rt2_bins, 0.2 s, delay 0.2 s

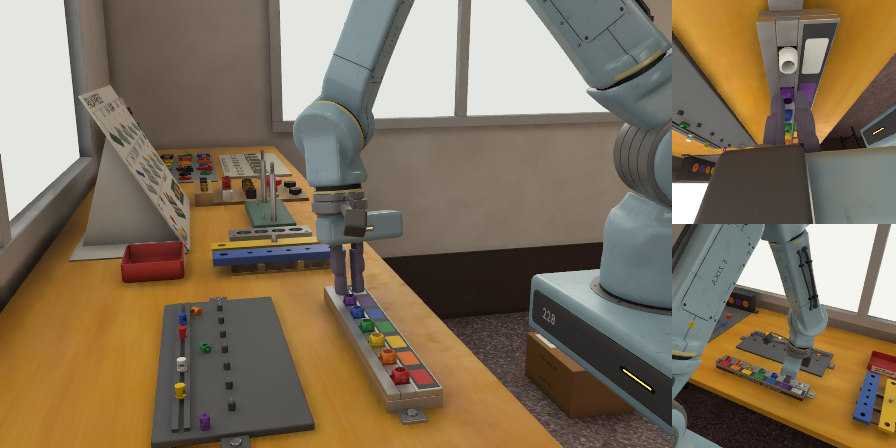R 449 -82 43, -3 16 -99, -98 -19 0, 11. Base. Camera 626 693 321, -20 -95 -24, -98 21 -1

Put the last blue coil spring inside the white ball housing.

0 140 125 134 128 128 120 216 128 128 128
